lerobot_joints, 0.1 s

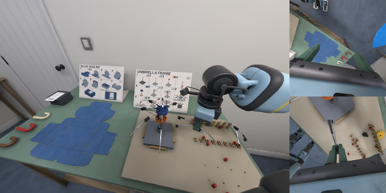R joints 119 64 -83 126 -80 99 17, 387 -281 1023, -2 0 -100, 73 -69 -2, 8. L joints 17 123 36 87 124 -115 17, 371 466 1292, 0 0 -100, 0 100 0, 110. Torso joints 431. Base. Head -12 36. Camera 186 -19 1357, 79 -17 -59, -21 -98 0
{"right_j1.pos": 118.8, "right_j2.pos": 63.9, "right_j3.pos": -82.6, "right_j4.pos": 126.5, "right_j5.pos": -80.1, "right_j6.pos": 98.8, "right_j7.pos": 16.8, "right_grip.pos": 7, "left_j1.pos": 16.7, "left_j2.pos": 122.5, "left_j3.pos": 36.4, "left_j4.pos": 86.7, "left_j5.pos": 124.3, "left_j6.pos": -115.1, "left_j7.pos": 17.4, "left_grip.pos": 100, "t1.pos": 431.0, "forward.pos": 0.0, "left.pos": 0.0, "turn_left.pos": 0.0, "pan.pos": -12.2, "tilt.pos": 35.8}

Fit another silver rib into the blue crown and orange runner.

{"right_j1.pos": 122.0, "right_j2.pos": 56.9, "right_j3.pos": -83.4, "right_j4.pos": 126.3, "right_j5.pos": -77.3, "right_j6.pos": 98.2, "right_j7.pos": 41.4, "right_grip.pos": 0, "left_j1.pos": 16.7, "left_j2.pos": 122.6, "left_j3.pos": 36.4, "left_j4.pos": 86.6, "left_j5.pos": 124.3, "left_j6.pos": -115.2, "left_j7.pos": 17.4, "left_grip.pos": 100, "t1.pos": 430.7, "forward.pos": 0.0, "left.pos": 0.1, "turn_left.pos": 0.0, "pan.pos": -12.2, "tilt.pos": 35.8}
